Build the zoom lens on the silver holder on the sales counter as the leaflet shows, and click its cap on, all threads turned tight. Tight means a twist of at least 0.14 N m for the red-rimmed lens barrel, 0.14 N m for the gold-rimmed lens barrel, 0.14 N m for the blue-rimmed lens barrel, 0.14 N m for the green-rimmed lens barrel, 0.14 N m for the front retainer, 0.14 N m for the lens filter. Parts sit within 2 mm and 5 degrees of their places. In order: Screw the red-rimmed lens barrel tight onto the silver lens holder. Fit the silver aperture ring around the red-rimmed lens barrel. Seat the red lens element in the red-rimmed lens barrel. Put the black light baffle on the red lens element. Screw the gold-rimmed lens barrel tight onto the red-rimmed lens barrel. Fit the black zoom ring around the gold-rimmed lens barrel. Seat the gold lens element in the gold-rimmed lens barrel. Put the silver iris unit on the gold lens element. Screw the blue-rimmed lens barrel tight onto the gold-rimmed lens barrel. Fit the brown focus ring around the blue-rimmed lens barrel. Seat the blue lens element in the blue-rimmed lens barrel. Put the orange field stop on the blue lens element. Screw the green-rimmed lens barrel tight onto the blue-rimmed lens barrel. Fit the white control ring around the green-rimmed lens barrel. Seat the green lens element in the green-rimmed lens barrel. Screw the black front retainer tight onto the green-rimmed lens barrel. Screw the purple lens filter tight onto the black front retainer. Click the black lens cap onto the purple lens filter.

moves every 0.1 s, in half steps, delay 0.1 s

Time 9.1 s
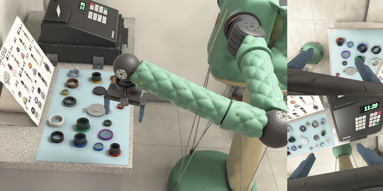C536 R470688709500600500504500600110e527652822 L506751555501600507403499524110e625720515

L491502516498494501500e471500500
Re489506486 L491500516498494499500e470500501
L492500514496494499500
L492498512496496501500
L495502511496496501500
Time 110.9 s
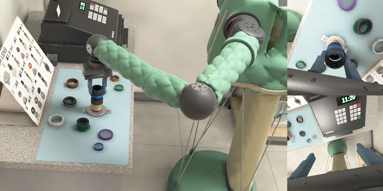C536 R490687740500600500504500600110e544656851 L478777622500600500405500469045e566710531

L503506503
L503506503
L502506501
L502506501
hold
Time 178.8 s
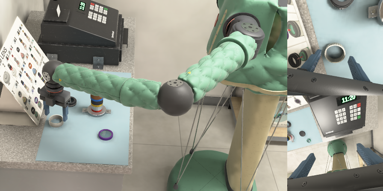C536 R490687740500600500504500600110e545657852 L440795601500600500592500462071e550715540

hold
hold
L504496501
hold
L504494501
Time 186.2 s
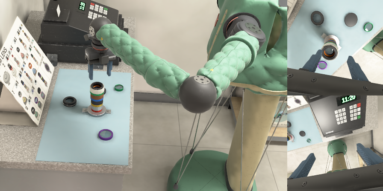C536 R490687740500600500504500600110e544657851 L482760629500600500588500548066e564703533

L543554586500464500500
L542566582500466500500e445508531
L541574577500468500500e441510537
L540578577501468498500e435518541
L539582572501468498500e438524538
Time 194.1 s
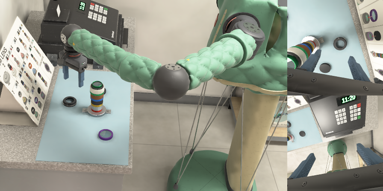C536 R489688740500600500504500600110e544656851 L453775632501600500419501558072e544704546

L489584507499484502500e468532522
L496564505499490502500e473528519
L499540502
L501516502500498500500
L504504501
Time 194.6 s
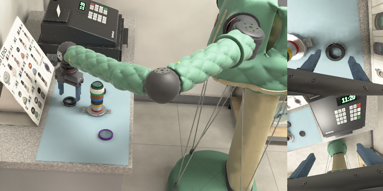C536 R490687740500600500504500600110e544656851 L449795634500600500412500547072e539710549

hold
hold
hold
L501510502
L501522502
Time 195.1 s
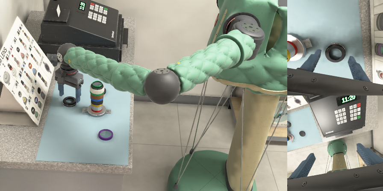C536 R490687740500600500504500600110e544656851 L449796634500600500411500546072e539711549

L501526502
L501518502
L503508503
hold
hold
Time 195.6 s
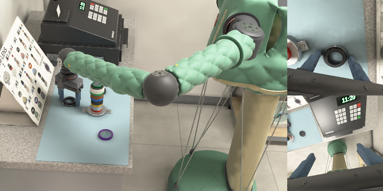C536 R490688740500600500504500600110e544656851 L449801634500600500411501546072e538713550

hold
L502496501499500502482
hold
L502496501500500500500
hold
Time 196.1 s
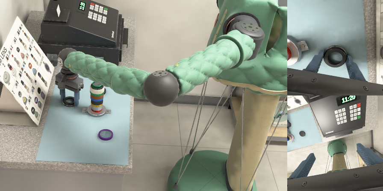C536 R490687740500600500504500600110e544656851 L449801634500600500411500546057e538713549

hold
L503490503500500500496
L503480503
L504456501500496500500e494486507
L506432500500492500500e499474504
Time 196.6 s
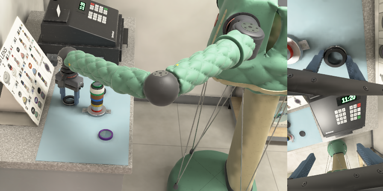C536 R490688740500600500504500600110e544656851 L449799634500600500411500546057e538713549

L513408498500486500500e507468498
L522398496500482500500e512472493
L532394491500476500500e517470491
L541398487500470500500e525472485
L556408481500464500500e533476481
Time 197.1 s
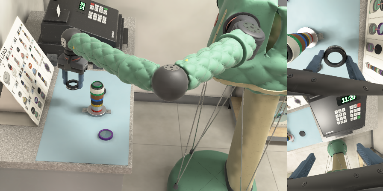C536 R490687740500600500504500600110e544656851 L454775632499600500405499531057e544704545

L568416477500456500500e544482473
L581438472501448498500e554490466
L588460470501442498500
L577490473500444500500
L558514480498454499500
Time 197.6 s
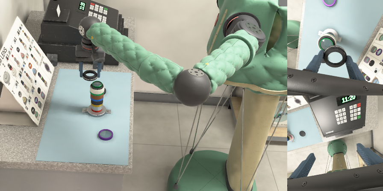C536 R490687740500600500504500600110e544656851 L473760625499600500401499486057e561700535

L532518491499472498500
L511512499501488498500
hold
hold
hold
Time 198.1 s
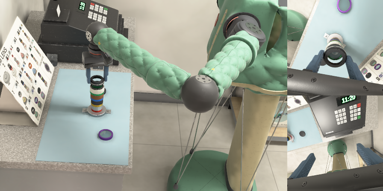C536 R489688740500600500504500600110e544657851 L478763622500600500405500469057e566703531

L506496502
hold
hold
L501496504
L501498504
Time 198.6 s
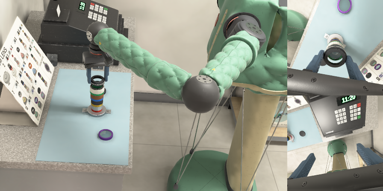C536 R490687739500600500504500600110e544656851 L479763622500600500405500469057e567703531

hold
hold
hold
hold
L504500501
L502504501
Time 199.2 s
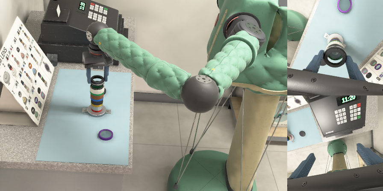C536 R490687740500600500504500600110e544656851 L479763623500600500405500469057e566703531

L502506501
L501506502
L503506503
L503504503
L504504501
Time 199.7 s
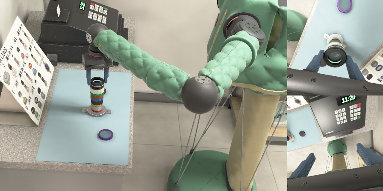C536 R490688740500600500504500600110e544657851 L478766622500600500405500469057e566704531

L502506501
L501506502
L501504502
hold
hold
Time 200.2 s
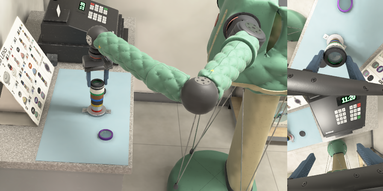C536 R490687740500600500504500600110e544656851 L478768622500600500405500469057e566705531

L504500501500544500500e487496509
L504500501500588500500
L501500502500608500500
L501500502498612499500e486502506
L501500502500612500500
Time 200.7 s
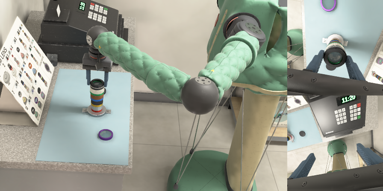C536 R490688740500600500504500600110e544657851 L478768622500600500402500519057e566705531

L503500503500610500500e491502503
L503500503500610500500
L501500502500610500500e488504505
L501498502500614500500
L503498503499612502500e488504507
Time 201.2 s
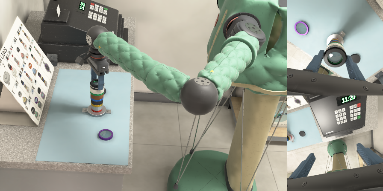C536 R490687740500600500504500600110e544657851 L478768622500600500463500593057e566706531

L503498503499610502500
L503498503500610500500e488500507
L503498503500610500500
L503498503500608500500
L503498503500610500500e488500507
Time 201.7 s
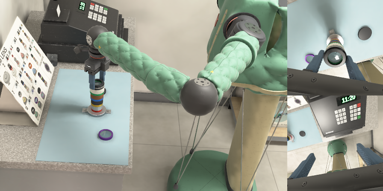C536 R490687740500600500504500600110e544657851 L478768623500600500560500580057e566706531

L503498503500610500500
L503498503500608500500
L503498503500610500500e491504503
L504498501500610500500
L503498503500610500500
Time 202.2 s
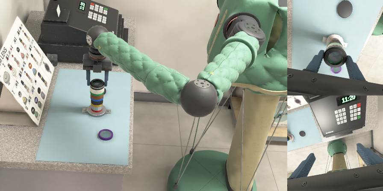C536 R490687740500600500504500600110e544657851 L478768623500600500600500493057e566707531

L503498503500610500500e488504505
L503498503500612500500
L504498501499612502500e490502505
L504498501499610502500
L504498501500610500500e490500505
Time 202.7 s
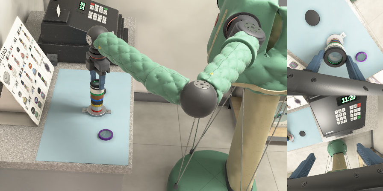C536 R490688740500600500504500600110e544657851 L479768623500600500548500412057e566708531

L501498502500610500500
L501498502500610500500
L504498501500602500500e488502507
L504496501500566500500
L501496502500524500500
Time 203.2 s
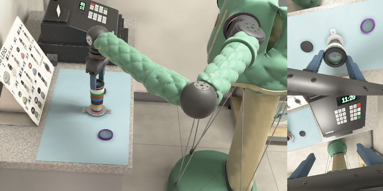C536 R490687740500600500504500600110e544657851 L479768622500600500453500412057e566709531

hold
hold
L504498501500500500510
hold
hold
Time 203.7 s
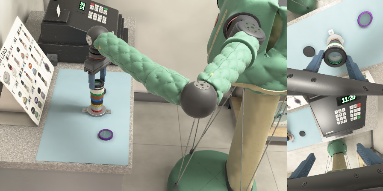C536 R490687740500600500504500600110e544656851 L479768622500600500443500418061e566708531

hold
L501496502500492500500
L501496502500454500500
L503496503499412502500
L503496503499390502500e487496509
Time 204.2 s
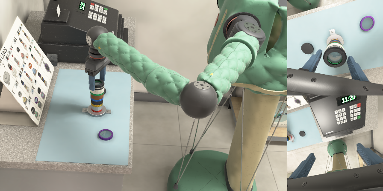C536 R490687740500600500504500600110e544656851 L479768622500600500463500407067e566709531

L503496503500386500500
L501496502500384500500e488494507
L501496502500386500500
L501496502500386500500
L504498501500388500500e490496505
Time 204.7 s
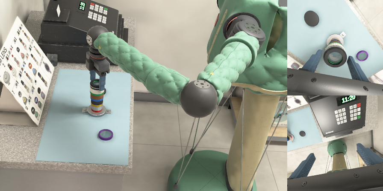C536 R490687740500600500504500600110e544657851 L479768623500600500561500421067e566708531

L502496501500388500500
L501494502500384500500
L503498503500386500500e488498507
L503498503500388500500
L503496503500388500500e488496507
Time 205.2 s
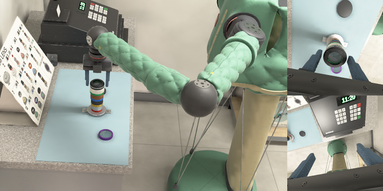C536 R490687740500600500504500600110e544657851 L479768622500600500599500512067e566707531

L502496501500384500500
L502496501500386500500e490494505
L501496502500386500500
L503496503500386500500
L503498503500396500500e488498507
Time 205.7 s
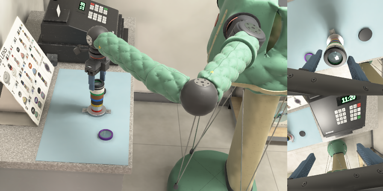C536 R490687740500600500504500600110e544657851 L478768623500600500540500592067e566706531

L503496503500430500500
L501494502
hold
hold
L504498501500500500487
hold
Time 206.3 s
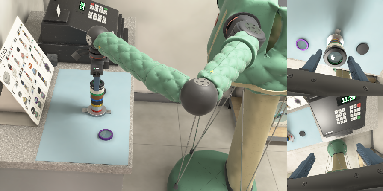C536 R490687740500600500504500600110e544657851 L478768623500600500500500600067e566706531

hold
hold
L501496502500508500500
L501496502500542500500
L501496502500580500497e488498507
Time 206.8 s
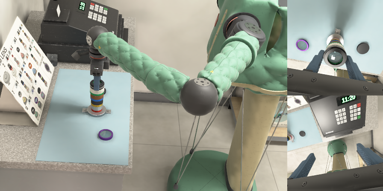C536 R490687740500600500504500600110e544657851 L479768622500600500505500600057e566706531

L503496503500600500500
L503496503500600500500
L503496503500602500500e491504503
L503496503500604500500
L503496503500604500500e488500507
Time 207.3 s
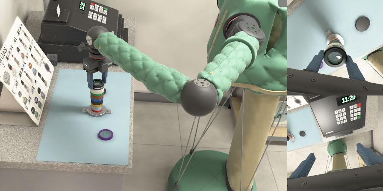C536 R490687740500600500504500600110e544657851 L479768622500600500581500558057e566707531

L503496503500602500500
L503496503500604500500
L503496503500602500500e488502507
L503496503500602500500
L503496503500602500500
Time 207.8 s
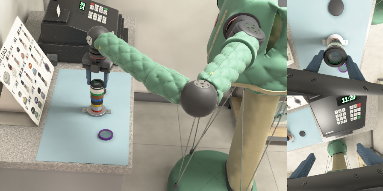C536 R490688740500600500504500600110e544657851 L478768622499600500595500469057e566707531

L503496503500602500500e488502507
L503496503500604500500
L503496503500604500500
L503496503500602500500e488500507
L503496503500602500500
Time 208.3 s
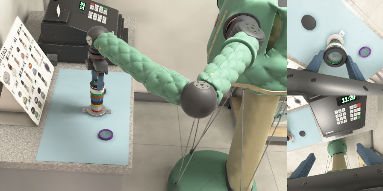C536 R490687740500600500504500600110e544657851 L478768622500600500531500405057e566708531

L504496501500602500500
L504496501500604500500e488502507
L504496501500598500500
L504496501500562500500
L504496501500524500500
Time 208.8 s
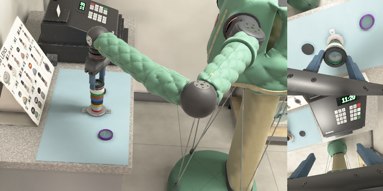C536 R490687740500600500504500600110e544657851 L478768623500600500446500416057e566708531

hold
hold
L504496501498498499510
hold
hold
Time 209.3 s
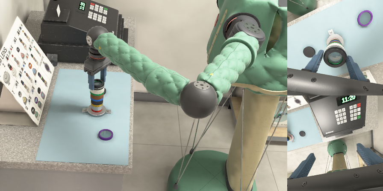C536 R490687740500600500504500600110e544657851 L479768622500600500442500418067e566709531

hold
L501496502500492500500
L501496502500454500500
L501496502500412500500e488498507
L503498503500390500500
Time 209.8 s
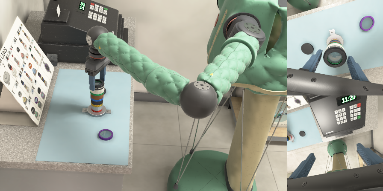C536 R490688740500600500504500600110e544657851 L479768622500600500462500407067e566709531

L503496503499388502500e490496505
L503496503499386502500
L501496502500388500500e488496507
L502498501500386500500
L501496502500386500500e488496507
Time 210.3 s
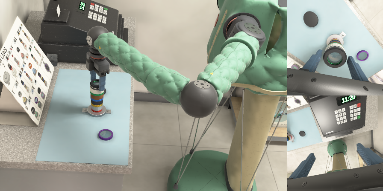C536 R490687740500600500504500600110e544657851 L479768623500600500560500420067e566708531

L503498503500384500500
L503496503500386500500e488496507
L504496501500388500500
L502496501500386500500e488498507
L501496502500386500500
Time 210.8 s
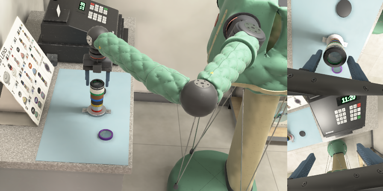C536 R490687740500600500504500600110e544657851 L479768623500600500599500511067e566707531

L503496503500386500500e490494505
L503496503500386500500
L501496502500388500500
L501496502500386500500e488494507
L504496501500394500500
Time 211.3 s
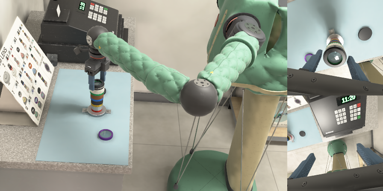C536 R490687740500600500504500600110e544657851 L479768623500600500542500591067e566707531

L504496501500430500500
hold
hold
L501496502
L501496502500500500487
hold
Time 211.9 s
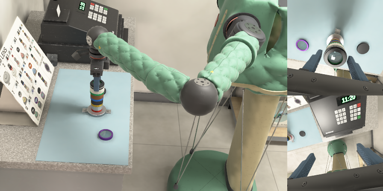C536 R490687740500600500504500600110e544657851 L479768622500600500502500600067e566706531

hold
hold
L503496503500508500500
L503496503500544500500
L504496501500582500500e488500507
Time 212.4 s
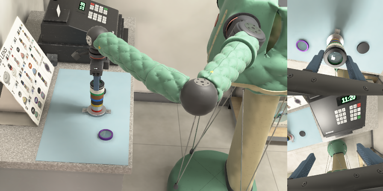C536 R490687740500600500504500600110e544657851 L479768623500600500507500600057e566706531

L504496501500602500500
L501496502500606500500
L501496502500606500500e485502508
L502496501500606500500
L504496501500606500500e490498505
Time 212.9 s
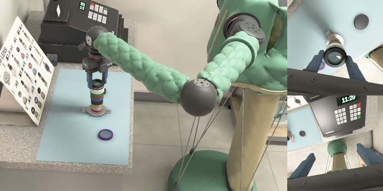C536 R490687740500600500504500600110e544657851 L478768622500600500584500554057e566707531

L502496501500610500500
L501496502500608500500
L501496502500606500500e488504505
L501496502499608502500
L501496502499608502500e488500507
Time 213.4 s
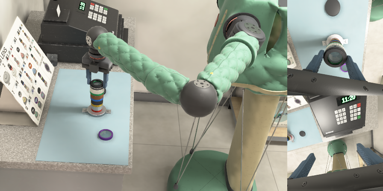C536 R490687740500600500504500600110e544657851 L478768622500600500592500460057e566708531

L501496502500608500500
L501496502500608500500
L501496502499608502500e488502507
L501496502499602502500
L501496502499588502500
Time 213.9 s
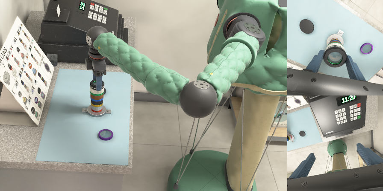C536 R490687740500600500504500600110e544657851 L478768622500600500518500402057e566708531

L501496502500564500500
L503496503500536500500
L503498503500514500500e490494505
hold
hold
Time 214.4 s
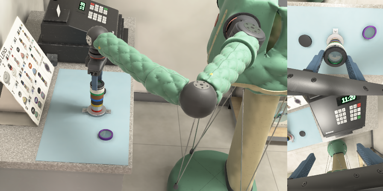C536 R490688740500600500504500600110e544657851 L478768623500600500479500402057e566708531

L503498503500500500515
hold
hold
hold
L502494501
L502488501
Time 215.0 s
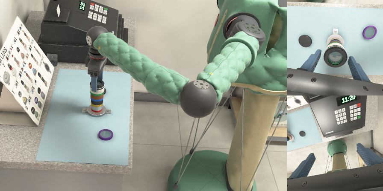C536 R490688740500600500504500600110e544657851 L478768623500600500479500402071e566708531

L502480501500498500500
L504458499500484500500
L506438493500466500500
L511436478500436500500
L515452463500410500500e521490492
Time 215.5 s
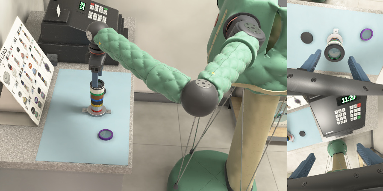C536 R490687740500600500504500600110e544657851 L479761622500600500491500400071e567706531

L521482450500396500500e534498485
L522510446500396500500
L522532442500396500500
L522546442500396500500
L522560440500394500500
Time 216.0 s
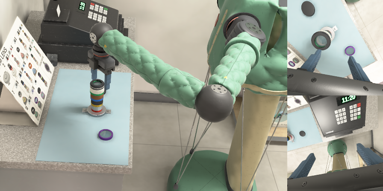C536 R490687739500600500504500600110e544657851 L483759609500600500572501430071e579708525

L524568440498394499500e540524485
L523574444498398499500e535520488
L522580446500398500500e534520490
L519586449500404500500
L517586457500410500500
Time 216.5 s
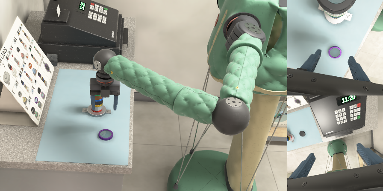C536 R490687740500600500504500600110e544657852 L488778593500600500598500518071e592715520

L514578469500422500500
L508562481500442500500
L504538493500466500500
L504516501499484502500
L503502503
